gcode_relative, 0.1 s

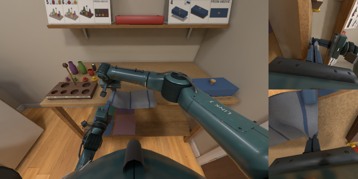R 561 132 76, 42 0 -91, 1 100 1, 2. L 458 152 56, 99 -11 1, -3 -15 99, 3. Base. Head 0 41. Camera 113 0 471, 75 0 -66, 0 -100 0

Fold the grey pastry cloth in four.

T1 G91 G1 X0.7 Y-3.2 Z7.2 A0.0 B0.0 C0.0 S0.0
T2 G91 G1 X-0.2 Y-2.7 Z7.9 A3.9 B0.0 C0.0 S0.0
